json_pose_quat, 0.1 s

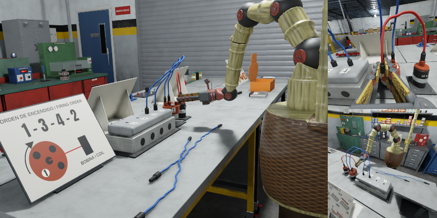R 728 -269 161, 97 17 -14, 17 -98 -6, 13. Base. Camera -94 1177 480, 53 -82 -22, -84 -54 -4
{"arm": {"position": [0.728, -0.269, 0.161], "rotation": [0.079, -0.753, -0.042, -0.651], "gripper": 0.013}, "base": [0.000, 0.000, 0.000]}

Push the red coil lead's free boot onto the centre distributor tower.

{"arm": {"position": [0.757, -0.284, 0.195], "rotation": [0.055, -0.730, -0.053, -0.679], "gripper": 0.000}}
